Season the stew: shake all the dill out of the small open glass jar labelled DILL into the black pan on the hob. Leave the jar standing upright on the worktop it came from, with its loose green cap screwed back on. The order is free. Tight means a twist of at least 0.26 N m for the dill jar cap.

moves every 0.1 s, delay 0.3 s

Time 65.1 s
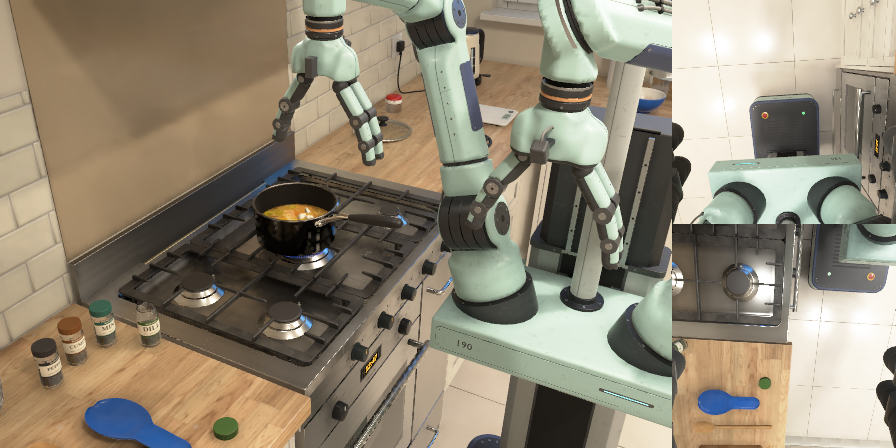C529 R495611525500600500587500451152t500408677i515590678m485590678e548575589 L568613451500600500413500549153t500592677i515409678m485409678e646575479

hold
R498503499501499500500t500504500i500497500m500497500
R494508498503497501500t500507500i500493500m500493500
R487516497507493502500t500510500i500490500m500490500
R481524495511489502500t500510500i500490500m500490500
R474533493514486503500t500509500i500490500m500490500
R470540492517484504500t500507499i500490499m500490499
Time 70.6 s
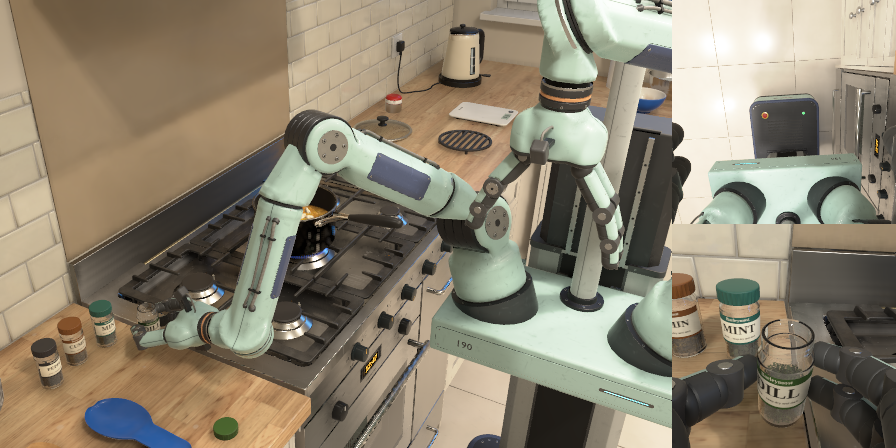C529 R407713534423534553557500582035t500471676i515529678m485529678e493613529 L568613451500600500413500549153t500592677i515409678m485409678e646575479

R500497500
R500492500
R500484500
R501474500
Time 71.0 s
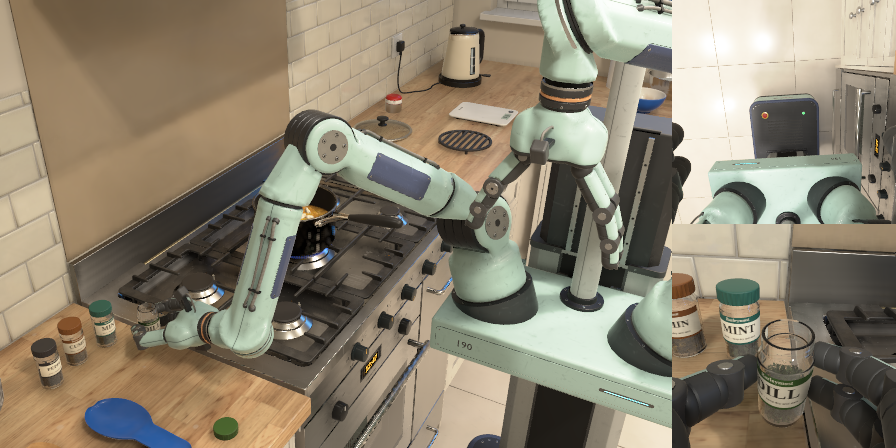C529 R407713534423534553557500582035t500471676i515528678m485529678e493613529 L568613451500600500413500549153t500592677i515409678m485409678e646575479

R501468500
R500468501
R500475500
R500484500
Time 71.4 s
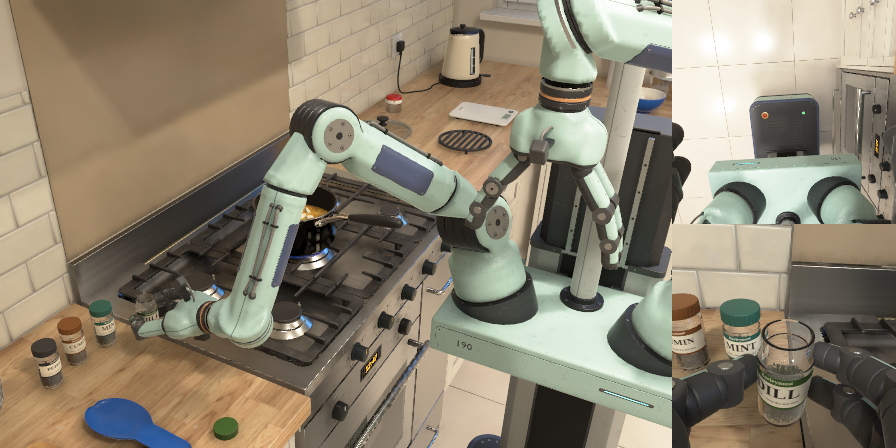C529 R407706534422534553556500583035t500471676i515528678m485529678e495609531 L568613451500600500413500549153t500592677i515409678m485409678e646575479

R500492500
hold
hold
R500499500
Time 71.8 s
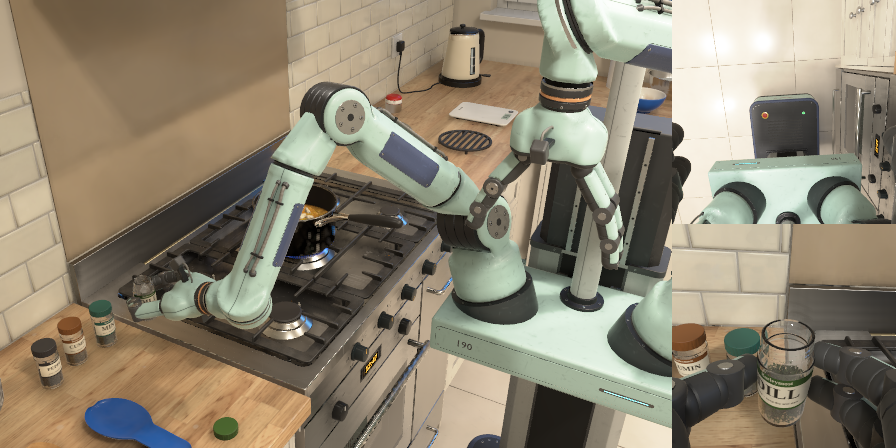C529 R407697534423534553557500582035t500471676i515528678m485529678e500603534 L568613451500600500413500549153t500592677i515409678m485409678e646575479

hold
hold
hold
R501493501
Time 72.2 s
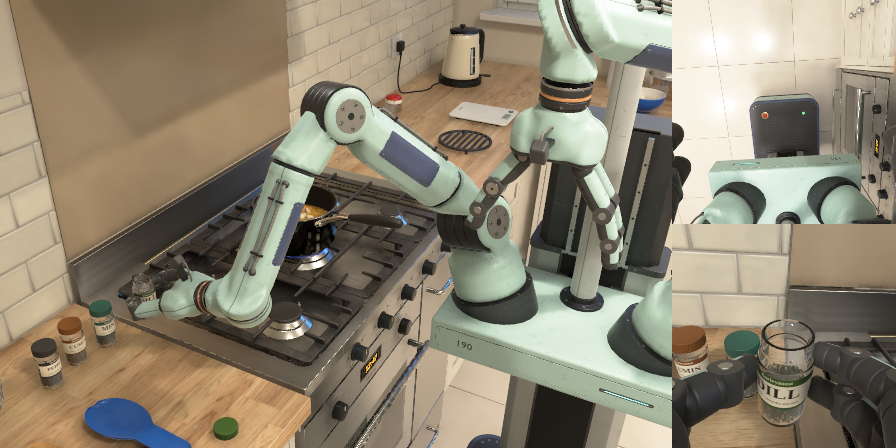C529 R407696534423534553557500582035t500471676i515528678m485529678e500602535 L568613451500600500413500549153t500592677i515409678m485409678e646575479

R502484503e505491511
R505473507
R508465513499501502500
R512458521497504505500
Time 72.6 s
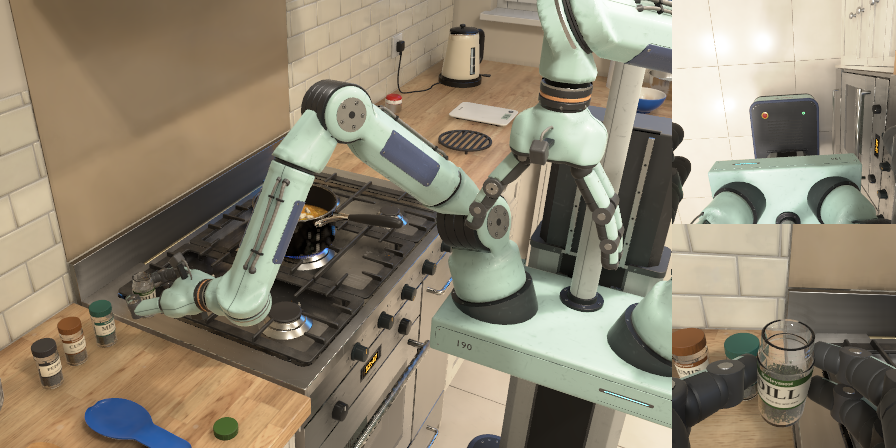C529 R407694534423534553557500582035t500471676i515528678m485529678e500602535 L568613451500600500413500549153t500592677i515409678m485409678e646575479

R516456529496508507500
R520460537495511511500
R524467543494514514500
R526475547493516516500
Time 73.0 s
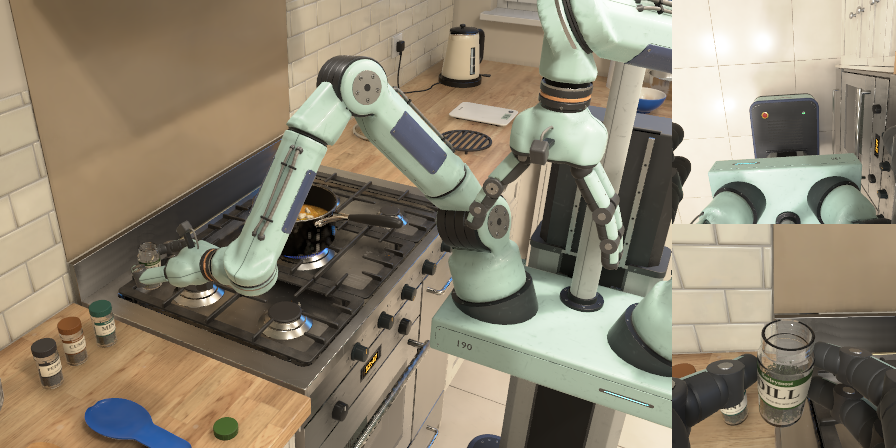C529 R410682540423533554558503581035t500471676i515528678m485529678e507593543 L568613451500600500413500549153t500592677i515409678m485409678e646575479

R527480549493516517500
R528485551493517517500
R529488551493517517500
R529491552492517517500
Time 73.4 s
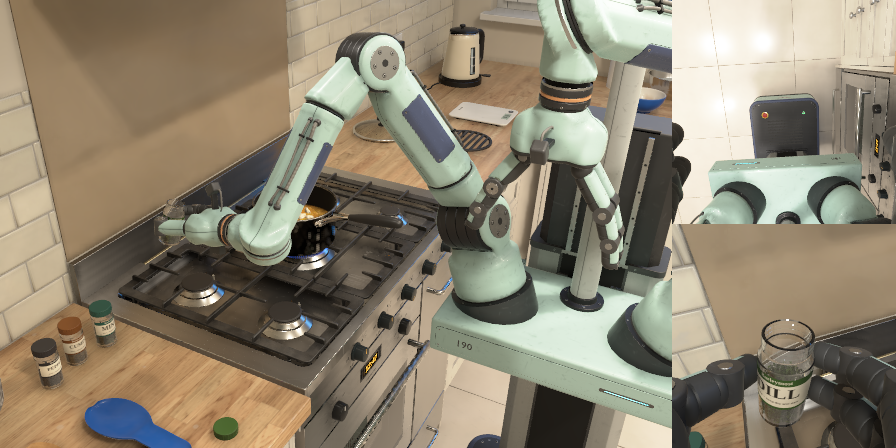C529 R421666560429523567571525566035t500471676i515528678m485529678e515586553 L568613451500600500413500549153t500592677i515409678m485409678e646575479

R529493553492517517500
R529495553493517517500
R528496553493517517500
R528498553492517517500
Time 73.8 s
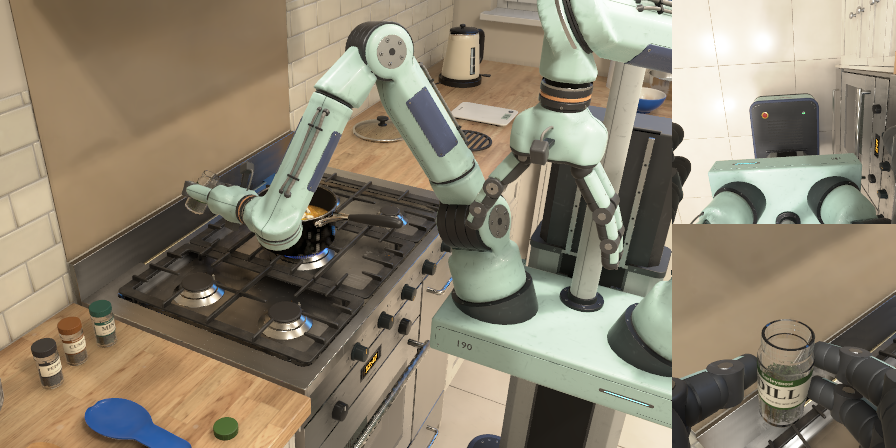C529 R432661579440516578575547548035t500471676i515528678m485529678e519582560 L568613451500600500413500549153t500592677i515409678m485409678e646575479

R529499553492517517500
R530500553492517517500
R528500552492516517500
R525501547492515518500
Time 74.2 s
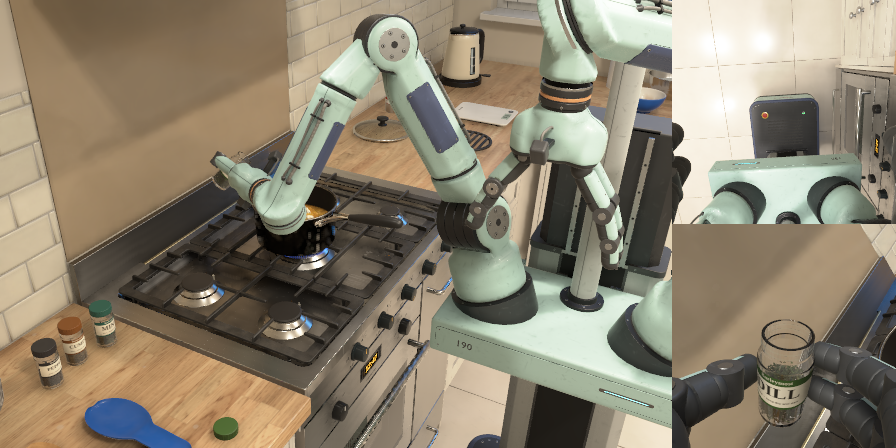C529 R446660604459513590567571520035t500471676i515528678m485529678e523581567 L568613451500600500413500549153t500592677i515409678m485409678e646575479

R521502540493513520500
R515501529494511524500
R510501519494509527500
R504500510495507530500
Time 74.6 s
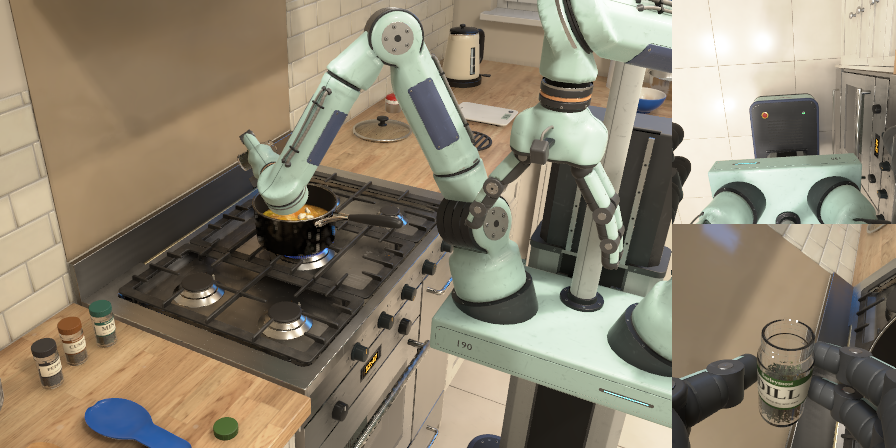C529 R457660625476515596548588498035t500471676i515528678m485529678e526579574 L568613451500600500413500549153t500592677i515409678m485409678e646575479

R501500505495505532500
R499500502496505532500
R500500502496505530500
R501500502497504527500
